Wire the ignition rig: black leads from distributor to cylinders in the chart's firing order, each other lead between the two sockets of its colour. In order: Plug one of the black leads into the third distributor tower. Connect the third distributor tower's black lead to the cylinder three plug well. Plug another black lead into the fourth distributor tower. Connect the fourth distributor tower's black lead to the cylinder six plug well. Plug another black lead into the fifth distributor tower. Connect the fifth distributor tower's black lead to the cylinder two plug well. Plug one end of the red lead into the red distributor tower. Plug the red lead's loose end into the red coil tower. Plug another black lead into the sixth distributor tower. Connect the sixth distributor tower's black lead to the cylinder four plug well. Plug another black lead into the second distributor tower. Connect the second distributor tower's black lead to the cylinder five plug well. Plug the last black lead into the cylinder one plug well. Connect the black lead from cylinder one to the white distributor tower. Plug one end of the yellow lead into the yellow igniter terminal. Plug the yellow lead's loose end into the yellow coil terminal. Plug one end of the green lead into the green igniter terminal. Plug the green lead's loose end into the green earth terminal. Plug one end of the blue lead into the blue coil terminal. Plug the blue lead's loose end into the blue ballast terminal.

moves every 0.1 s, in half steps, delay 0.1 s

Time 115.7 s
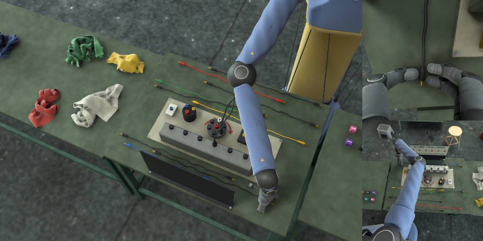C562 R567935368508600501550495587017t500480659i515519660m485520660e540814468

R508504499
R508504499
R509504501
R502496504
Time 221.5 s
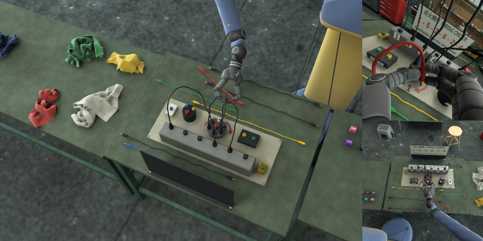C562 R520897482469533411408467520007t500484658i515513660m485514660e510799634

R462514440446514471500
R465522432456510478500
R470530430470506485500
R481528439484504494500
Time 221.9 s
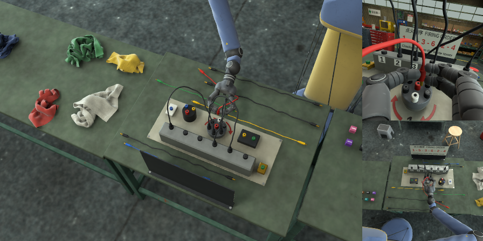C562 R511902467467509406406494533007t500484658i515513660m485514660e512818621

R489522455493502499500e505540456
R497510477
R501502493t500507497i500494497
Rt500506497m500494497
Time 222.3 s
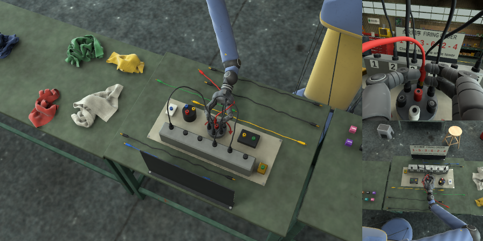C562 R509905461466506406406495534007t500484658i515513660m485514660e513823616

hold
hold
R504500500
R508504503
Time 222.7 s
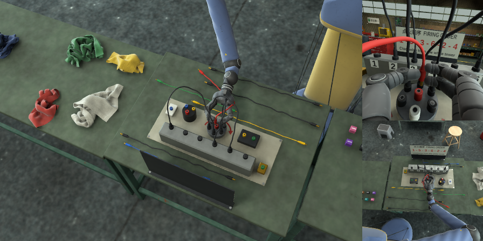C562 R509905461466506406406495534007t500484658i515513660m485514660e513824615

R509506505498500501500
R509506505
R507508506499500503500
R506506504
